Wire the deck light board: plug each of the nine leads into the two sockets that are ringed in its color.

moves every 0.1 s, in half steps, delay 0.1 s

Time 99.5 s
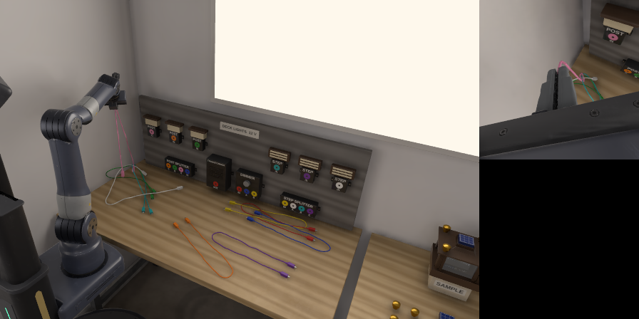C530 R364660623483570569597500523002e362623499

R511562461486506497500
R503560484488502497500
R500544498490500498500
R500524502
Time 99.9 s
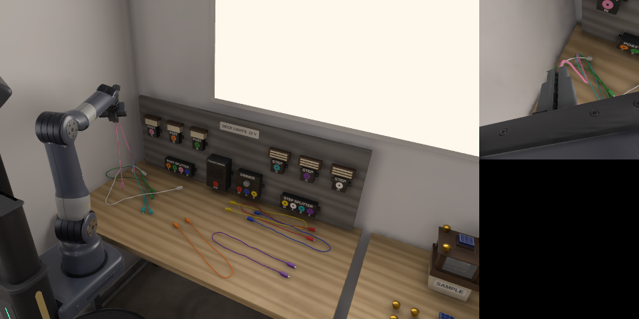C530 R365672618486576563598500521002e362623498

hold
hold
hold
hold
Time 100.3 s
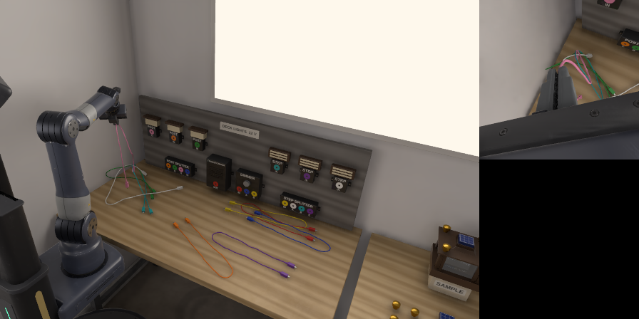C530 R365673618486577563598500521002e362623498

hold
hold
hold
hold
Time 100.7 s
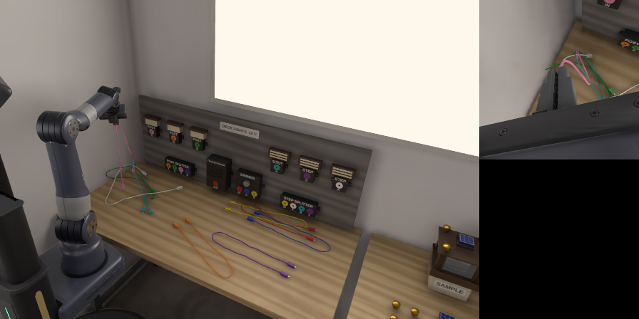C530 R365673618486577563598500521002e362623498

hold
hold
hold
hold
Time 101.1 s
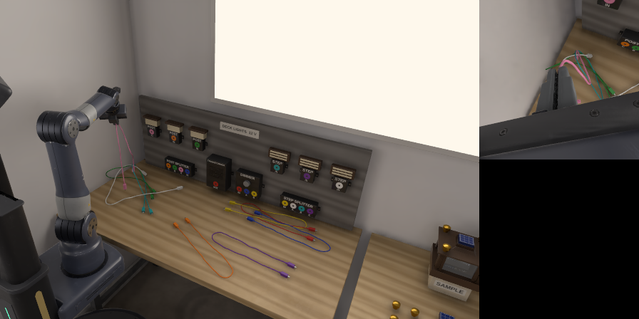C530 R365673618486577563598500521002e362623498

hold
hold
hold
hold
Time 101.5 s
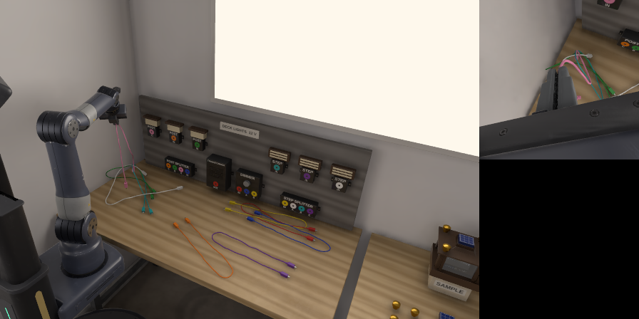C530 R365673618486577563598500521002e362623498

hold
hold
R500496498
R498478500502500500500
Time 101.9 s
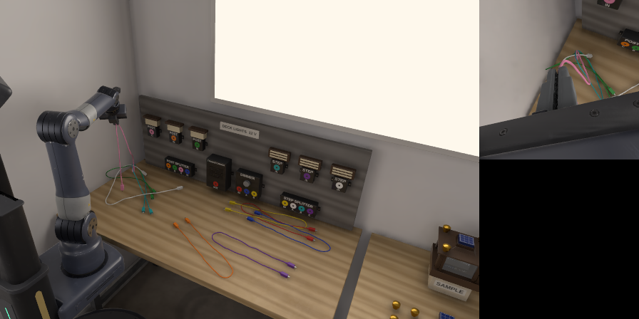C530 R365673618486577563598500521002e362623498

R494454499506500501500
R491434496508500502500
R486424489508500502500
R476434468504496501500
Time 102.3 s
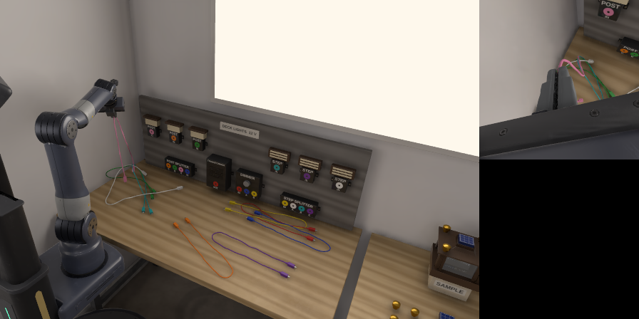C530 R363660617486573566598500521002e362623495

R467450448500490500500
R462476432496488499500
R462504430492486498500
R473542453490488498500
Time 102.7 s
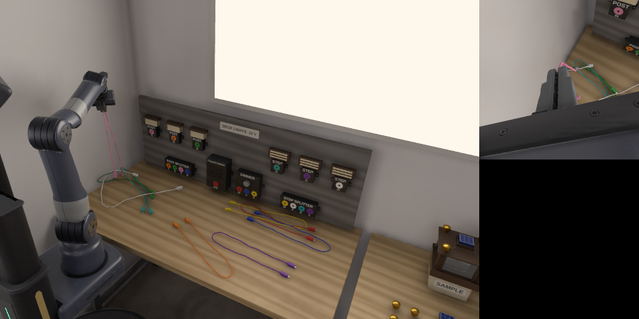C530 R355655604481575563596500529002e361624484

R489570483490492498500
R501574515492498498500
R511562535496504499500
R512544539498504500500
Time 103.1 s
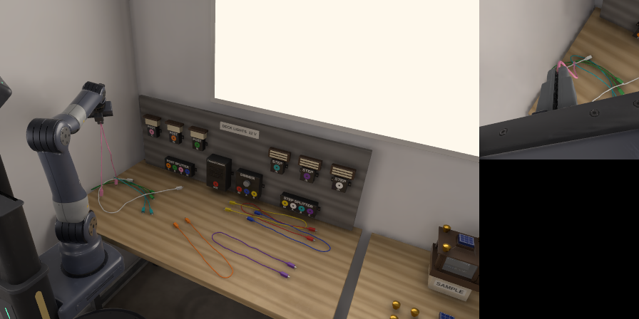C530 R354669606481579559595500531002e361623488

R510528531500504500500
R507512516
hold
hold
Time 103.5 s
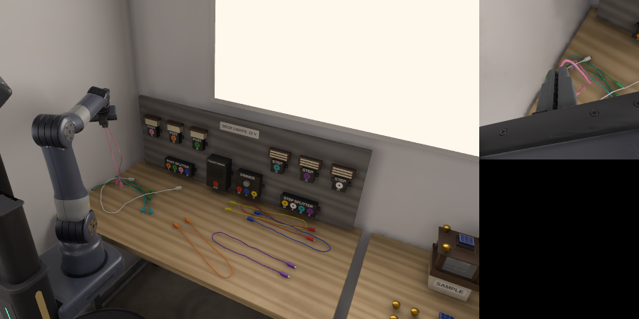C530 R355673610482579559596500529002e361623492

hold
hold
hold
hold
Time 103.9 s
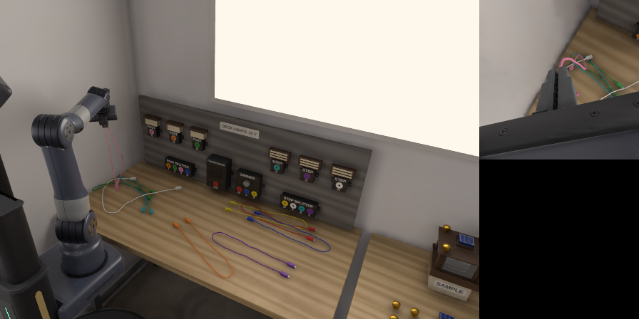C530 R355673610482579559596500529002e361623492

hold
hold
hold
hold
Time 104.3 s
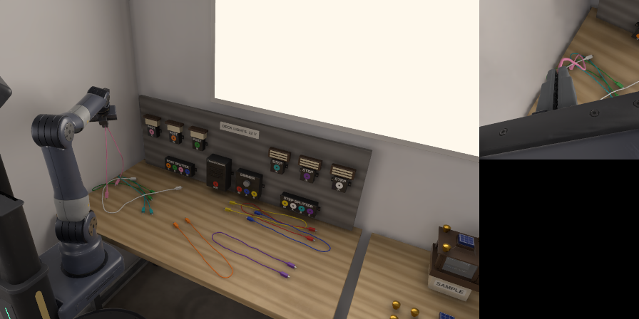C530 R355673610482579559596500529002e361623492

hold
hold
hold
hold
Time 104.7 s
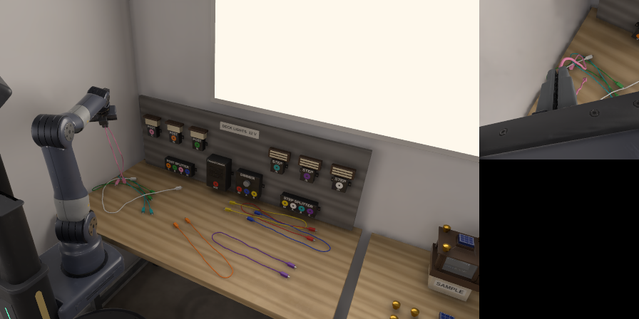C530 R355673610482579559596500529002e361623492

hold
hold
hold
hold
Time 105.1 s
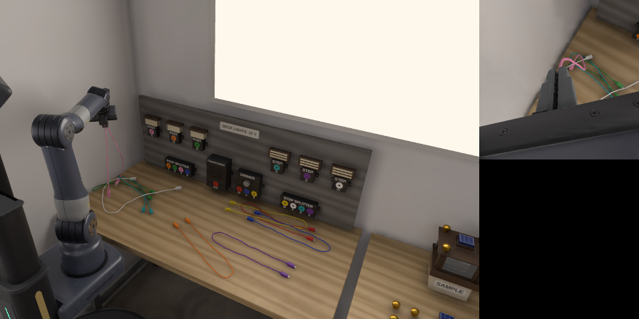C530 R355673610482579559596500529002e361623492

hold
hold
hold
hold
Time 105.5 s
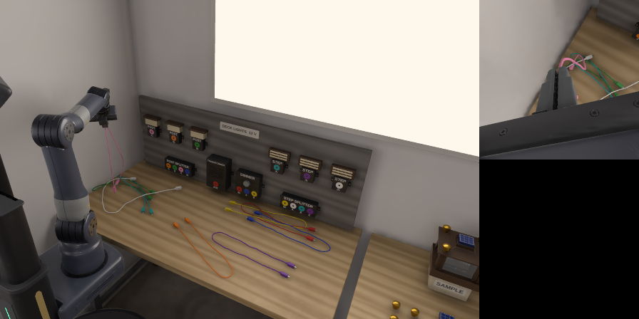C530 R355673610482579559596500529002e361623492

hold
hold
hold
hold
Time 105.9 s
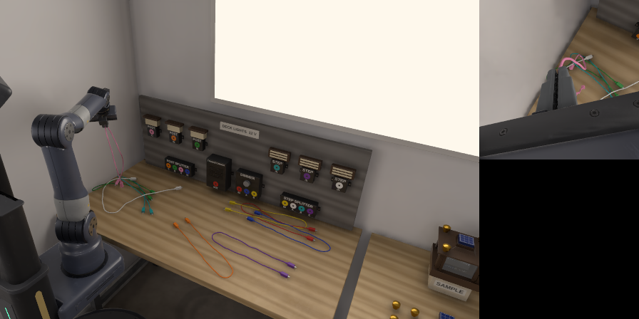C530 R355673610482579559596500529002e361623492

hold
hold
hold
hold
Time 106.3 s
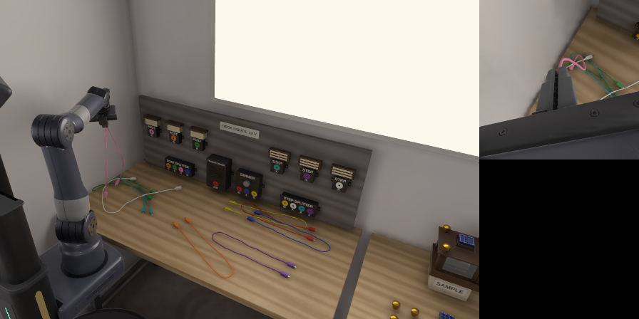C530 R355673610482579559596500529002e361623492

hold
hold
hold
hold
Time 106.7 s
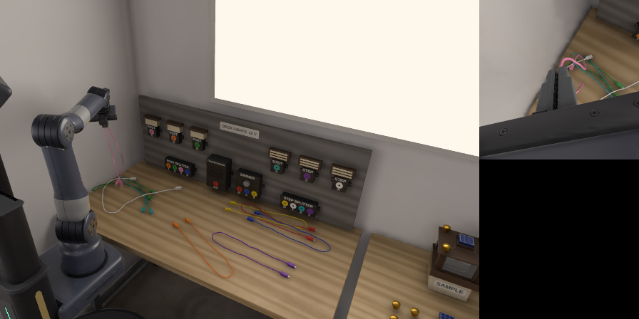C530 R355673610482579559596500529002e361623492

hold
hold
hold
hold
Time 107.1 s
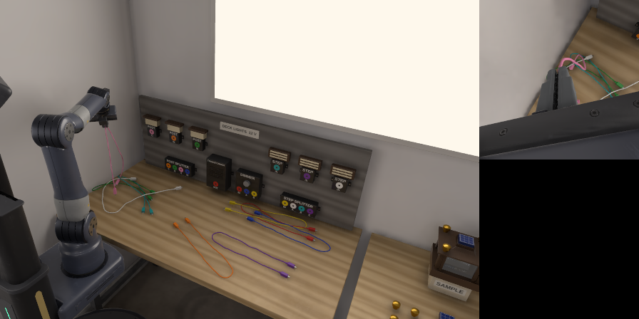C530 R355673610482579559596500529002e361623492

hold
hold
hold
hold
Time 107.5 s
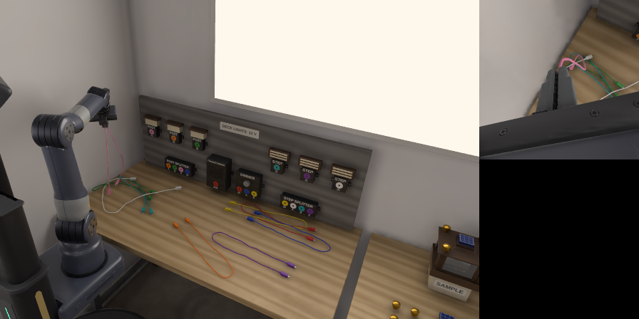C530 R355673610482579559596500529002e361623492

hold
hold
hold
hold
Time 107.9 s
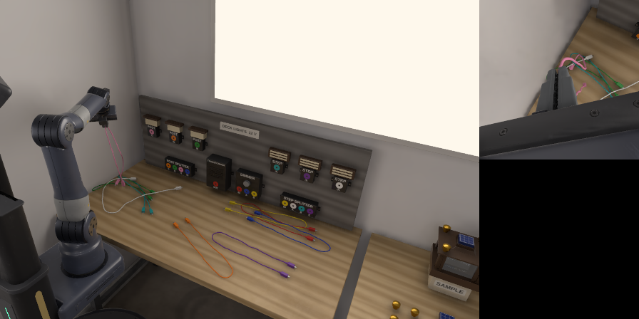C530 R355673610482579559596500529002e361623492

hold
hold
hold
hold
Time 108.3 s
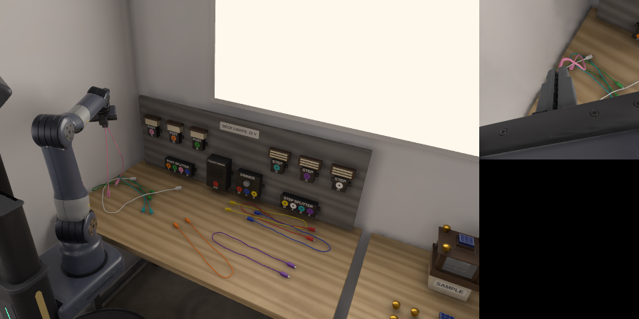C530 R355673610482579559596500529002e361623492

hold
hold
hold
hold
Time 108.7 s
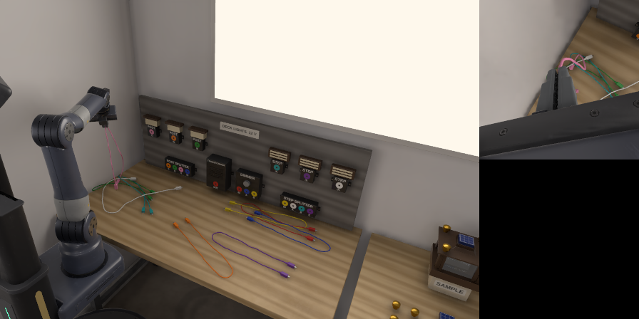C530 R355673610482579559596500529002e361623492

hold
hold
hold
hold
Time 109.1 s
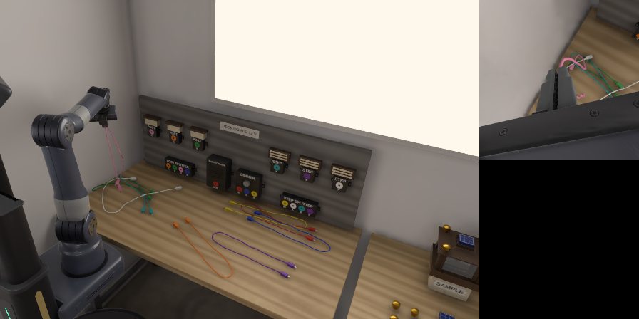C530 R355673610482579559596500529002e361623492

hold
hold
hold
hold
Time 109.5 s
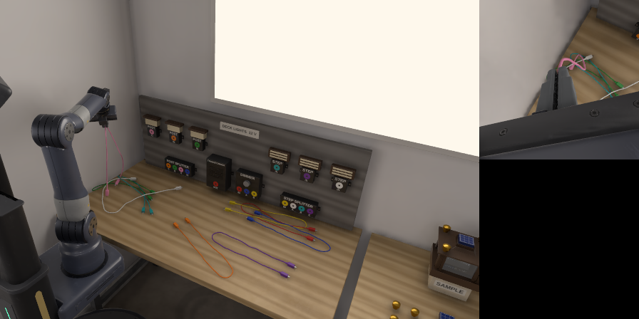C530 R355673610482579559596500529002e361623492

hold
hold
hold
hold
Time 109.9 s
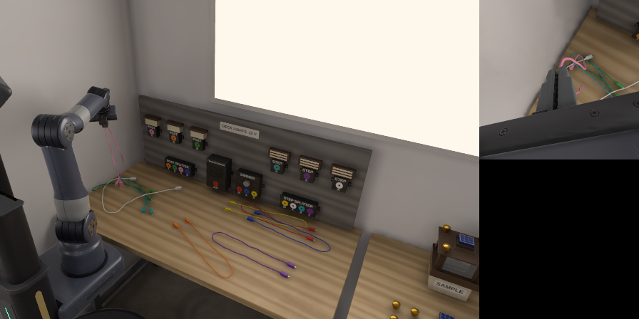C530 R355673610482579559596500529002e361623492

hold
hold
hold
hold
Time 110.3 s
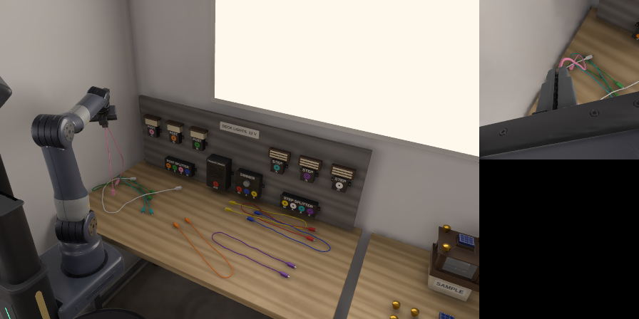C530 R355673610482579559596500529002e361623492

hold
hold
hold
hold
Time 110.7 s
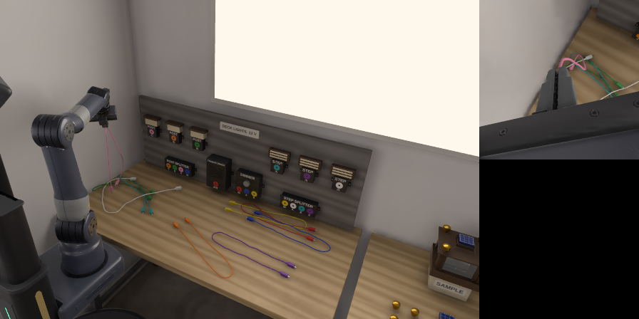C530 R355673610482579559596500529002e361623492

hold
hold
hold
hold
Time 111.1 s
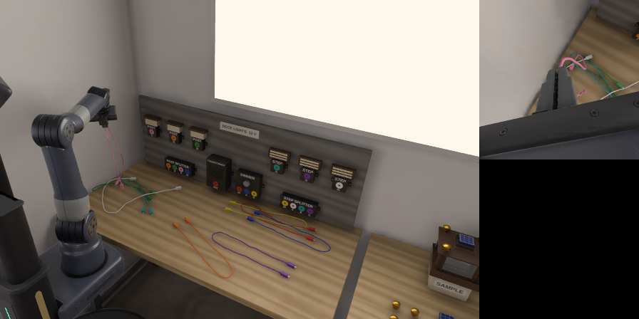C530 R355673610482579559596500529002e361623492

hold
hold
hold
hold
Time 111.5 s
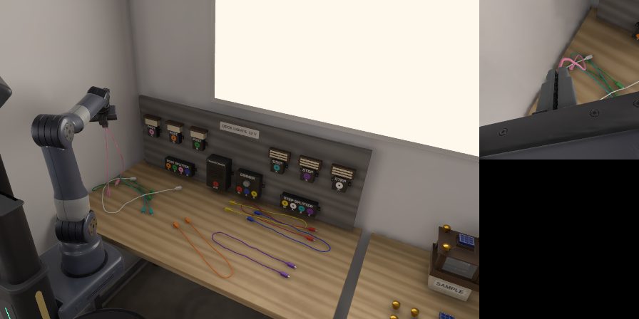C530 R355673610482579559596500529002e361623492

hold
hold
hold
hold
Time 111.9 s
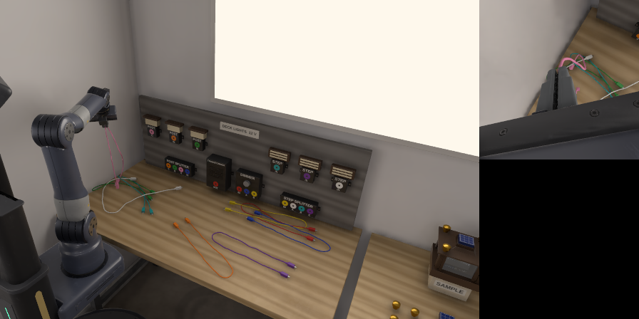C530 R355673610482579559596500529002e361623492

hold
hold
hold
hold
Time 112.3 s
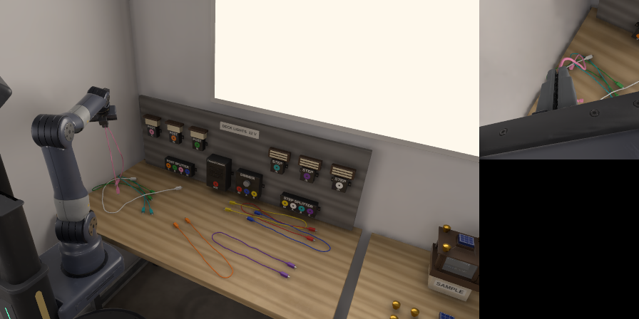C530 R355673610482579559596500529002e361623492

hold
hold
hold
hold
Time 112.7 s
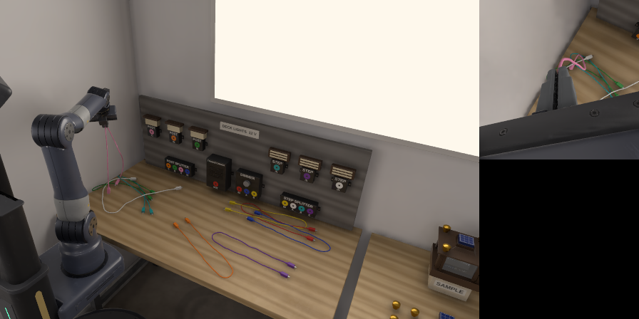C530 R355673610482579559596500529002e361623492

hold
hold
hold
hold
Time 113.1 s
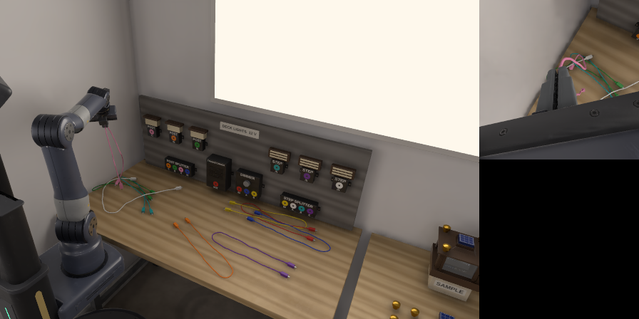C530 R355673610482579559596500529002e361623492

hold
hold
hold
hold
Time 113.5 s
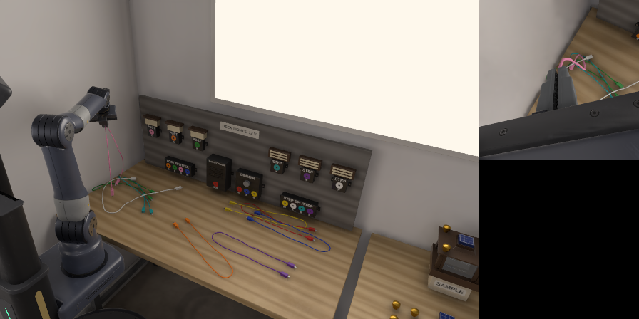C530 R355673610482579559596500529002e361623492

hold
hold
hold
hold
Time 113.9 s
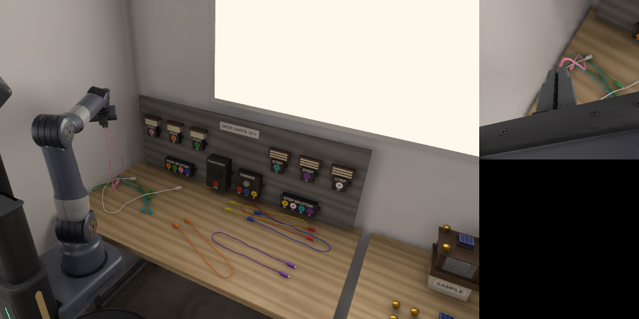C530 R355673610482579559596500529002e361623492

hold
hold
hold
hold
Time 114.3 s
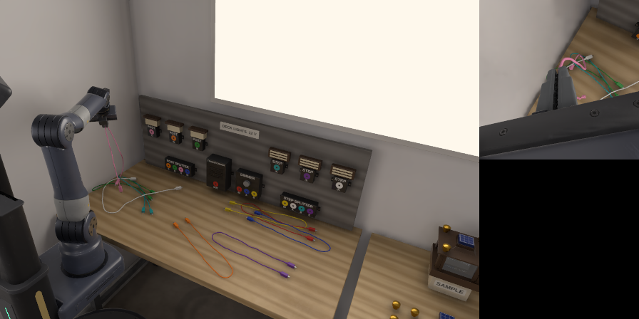C530 R355673610482579559596500529002e361623492

hold
hold
hold
hold
